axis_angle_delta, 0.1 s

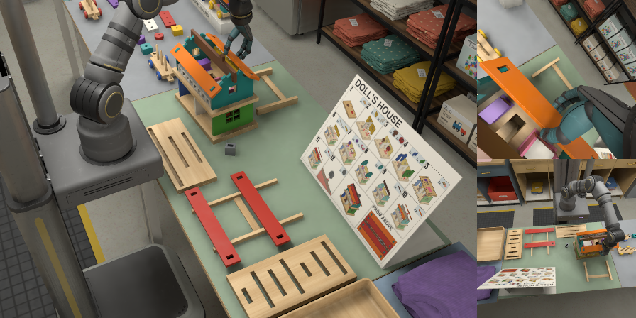R 509 168 199, -56 -5 -82, 82 6 -57, 37, tips 13 13 104, 20 63 105, 6 63 105. Base. Camera -88 -1075 1103, 32 64 -70, 90 -44 0

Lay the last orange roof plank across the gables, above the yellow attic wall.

position: -0.3 0.0 -0.4; gripper: 2.2; thumb: 0.1 1.1 -0.2; index: -0.1 -0.5 -0.1; middle: 0.0 -0.5 -0.1
base: 0.0 0.0 0.0
